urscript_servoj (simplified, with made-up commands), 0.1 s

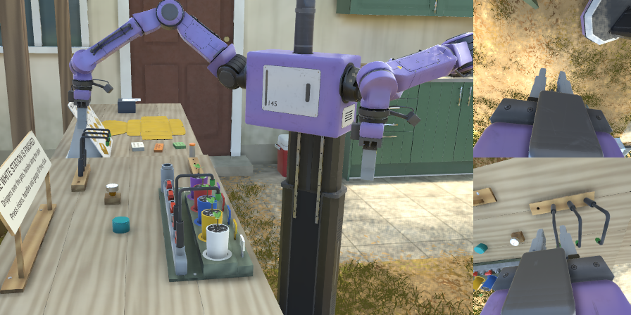R joints 157 40 -38 82 1 -61 21, 396 -658 216, 5 -4 -100, -74 -68 -1, 31. L joints 152 62 26 105 -39 -94 -21, 474 376 259, 0 0 -100, -96 -26 0, 26. Torso joints 838. Base. Camera 1622 721 626, -82 -50 -28, -53 85 2
right: servoj([2.7401, 0.6913, -0.6613, 1.4259, 0.0247, -1.0657, 0.3654])
right: rq_move(171)
left: servoj([2.6455, 1.0811, 0.4544, 1.8312, -0.6817, -1.6467, -0.3580])
left: rq_move(185)
set_torso([0.838])
set_base([0.000, 0.000, 0.0000])

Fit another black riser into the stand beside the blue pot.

right: servoj([2.7138, 0.7103, -0.6630, 1.4313, 0.0054, -1.0025, 0.3388])
left: servoj([2.6462, 1.0831, 0.4533, 1.8313, -0.6827, -1.6475, -0.3587])
set_base([0.000, 0.000, 0.0004])
